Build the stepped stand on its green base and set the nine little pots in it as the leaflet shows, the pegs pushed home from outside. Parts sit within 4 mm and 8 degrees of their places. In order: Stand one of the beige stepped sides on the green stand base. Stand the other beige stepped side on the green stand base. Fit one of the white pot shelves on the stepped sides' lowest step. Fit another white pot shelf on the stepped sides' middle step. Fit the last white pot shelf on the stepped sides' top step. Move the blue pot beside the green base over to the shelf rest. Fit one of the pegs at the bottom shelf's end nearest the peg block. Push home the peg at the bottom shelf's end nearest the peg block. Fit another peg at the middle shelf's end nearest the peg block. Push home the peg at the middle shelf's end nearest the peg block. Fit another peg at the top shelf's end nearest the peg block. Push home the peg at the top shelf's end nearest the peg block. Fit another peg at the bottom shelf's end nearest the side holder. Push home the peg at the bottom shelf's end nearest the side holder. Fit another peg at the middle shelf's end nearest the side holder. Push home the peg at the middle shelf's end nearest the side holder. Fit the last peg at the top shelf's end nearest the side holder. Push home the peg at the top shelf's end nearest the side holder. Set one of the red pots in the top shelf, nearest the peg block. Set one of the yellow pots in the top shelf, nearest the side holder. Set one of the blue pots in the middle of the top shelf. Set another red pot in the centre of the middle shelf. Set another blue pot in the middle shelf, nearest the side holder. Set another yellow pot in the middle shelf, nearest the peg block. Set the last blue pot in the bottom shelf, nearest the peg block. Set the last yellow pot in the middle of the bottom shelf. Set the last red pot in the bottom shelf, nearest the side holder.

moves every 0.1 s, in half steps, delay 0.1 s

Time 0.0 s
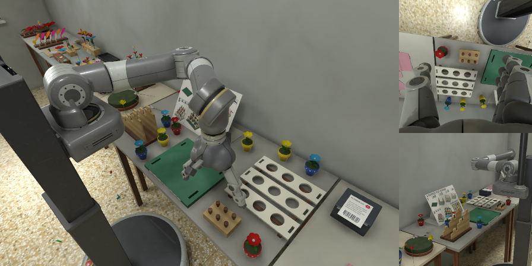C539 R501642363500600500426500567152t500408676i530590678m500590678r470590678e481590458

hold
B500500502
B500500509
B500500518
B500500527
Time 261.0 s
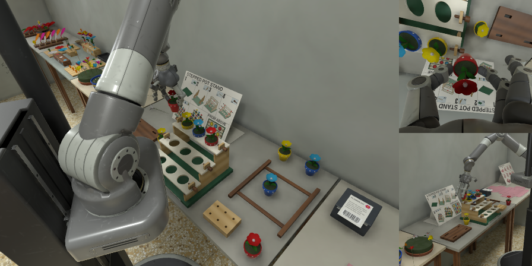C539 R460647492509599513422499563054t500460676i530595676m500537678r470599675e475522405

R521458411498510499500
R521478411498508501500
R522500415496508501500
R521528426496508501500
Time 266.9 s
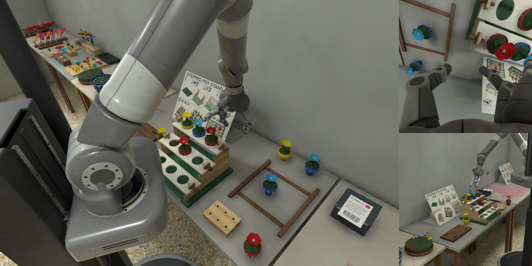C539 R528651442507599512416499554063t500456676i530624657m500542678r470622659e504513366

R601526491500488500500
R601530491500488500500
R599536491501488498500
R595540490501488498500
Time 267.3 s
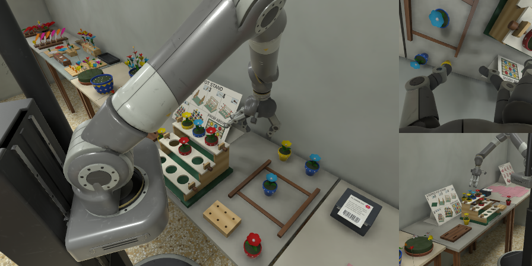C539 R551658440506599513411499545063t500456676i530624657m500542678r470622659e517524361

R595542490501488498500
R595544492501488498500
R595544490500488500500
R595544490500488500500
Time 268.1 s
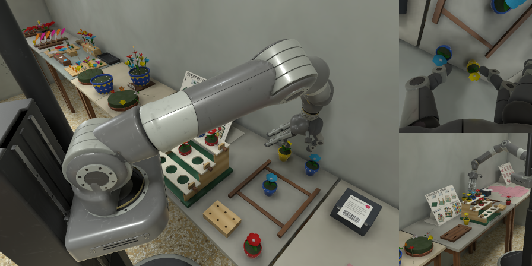C539 R594678435503599514404499528063t500456676i530624657m500542678r470622659e535557360

R581538494501490498500
R563532497501492498500
R543520498
R518508499
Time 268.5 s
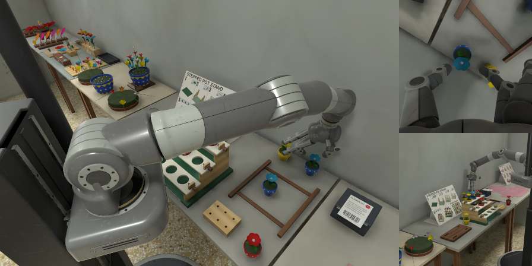C539 R610686434502599516402498521063t500456676i530624657m500542678r470622659e538577365

hold
hold
R501498502499498498500
hold
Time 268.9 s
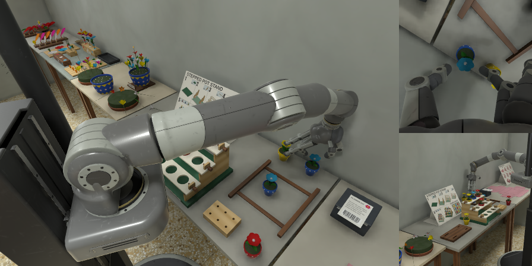C539 R611686434503599516402499521063t500456676i530624657m500542678r470622659e538580367

hold
hold
hold
R500524500t500497500m500503500
R498548501
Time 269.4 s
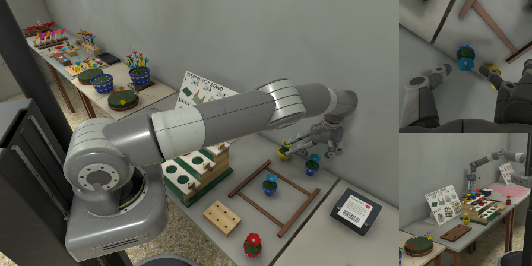C539 R611686434503599515402500520063t500456676i530624657m500542678r470622659e537580367

R498562501
R500560500
R499552498
R500538500
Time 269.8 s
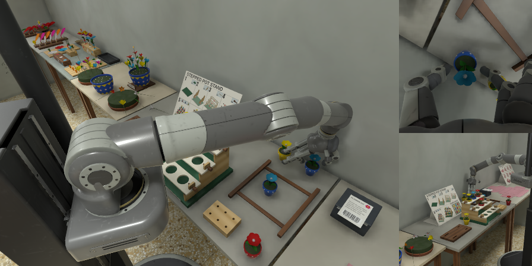C539 R611700434503599515402499520068t500453676i530624657m500545678r470622659e537590369

R500520500
hold
hold
hold
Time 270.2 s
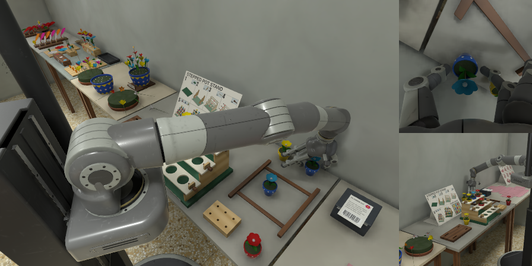C539 R611703434503599515402500520068t500453676i530624657m500545678r470622659e536595371

Rt500504500m500496500r500503497
Rt500511500m500489500
Rt500503499i500499501m500495499r500502498
Rt500503500i500501500m500498500r500503497
Rt500502499m500497499
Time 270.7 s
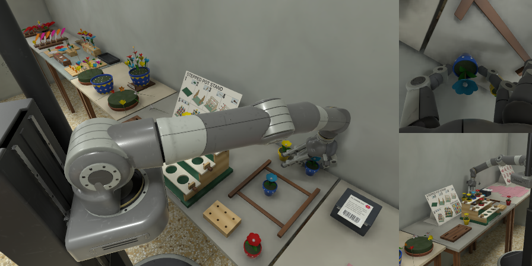C539 R611703434503599515402500520056t500459676i530624657m500539678r470621660e536594371

Rt500506499i500497503m500492499r500502498
Rt500508499i500493506m500488498r500498502
Rt500509499i500491508m500487498r500494505
R500498500i500491507r500493506
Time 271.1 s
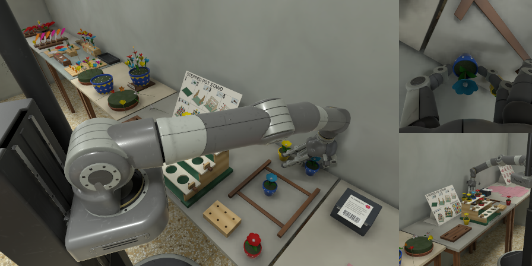C539 R611703434503599515402500520054t500460676i530622660m500537678r470619662e536594371

R500496500i500492506r500492506
R500490500i500492506r500494504
R500478500i500492505r500495503
R496462501r500496503
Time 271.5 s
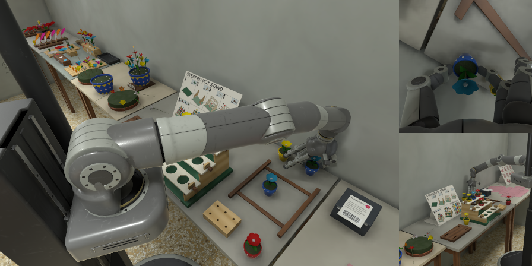C539 R611702434503599515402500520054t500460676i530612668m500537678r470611668e536593370

R482440503i500498501r500494503
R464422506i500496502e510408460
R443420510i500495503r500499500
R423430513
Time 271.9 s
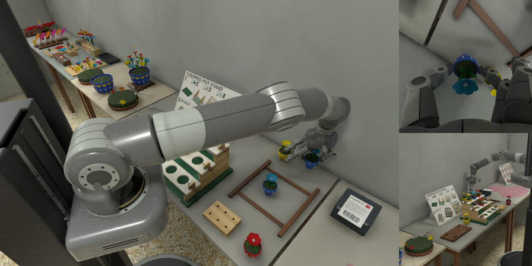C539 R607690435504599515402500520054t500460676i530606671m500537678r470602674e538579365

R411442516i500496502r500508495
R407448516
R407450516
R409452515i500498501
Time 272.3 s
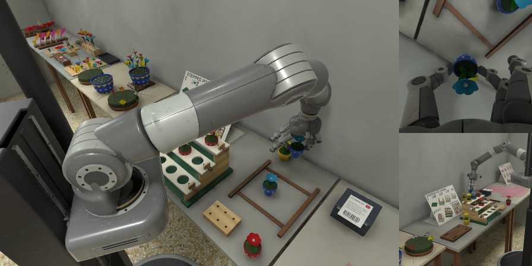C539 R588676438504599516402501520054t500460676i530600674m500537678r470602674e535557360

R407452517
R405450518
R407450517
R407450517499498502500
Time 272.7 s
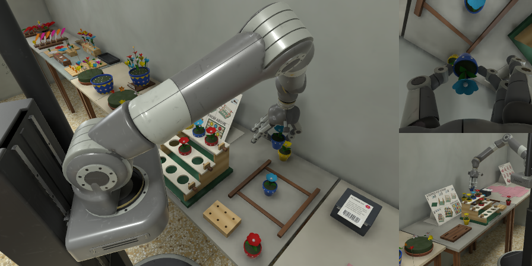C539 R568666442504599516402501520054t500460676i530598675m500537678r470603673e528540360

R407452517
R407452517
R405452518501498502500
R405454518
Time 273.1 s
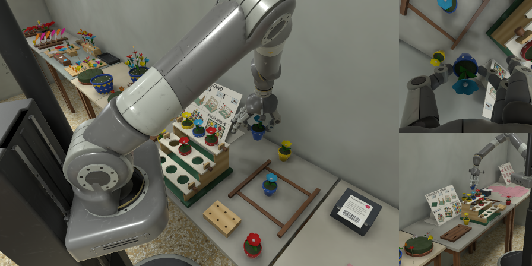C539 R547655446503599515402500520054t500460676i530598675m500537678r470603673e519526361

R405458516
R403460517e458462507
R402466519e459466509
R402470519e458470514
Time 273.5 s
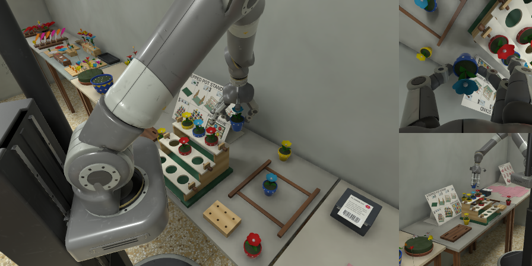C539 R525645450503599516402500519054t500460676i530598675m500537678r470603673e508516362

R400476520
R399484518500498500500
R395488519
R395492519
